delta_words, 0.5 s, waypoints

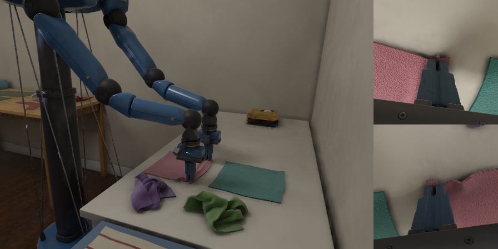R 25 467 901, 2 100 0, -93 2 36, 3. L 108 466 1093, 2 100 -1, 93 -2 -37, 4. Base. Camera 1287, 1 28 96, 100 -2 0

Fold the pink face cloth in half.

R left 4 up 15 away 1 tipnear 1 cw 1 tipright 2 close 3 L left 3 up 15 away 2 ccw 1 tipright 2 close 4 B500500500
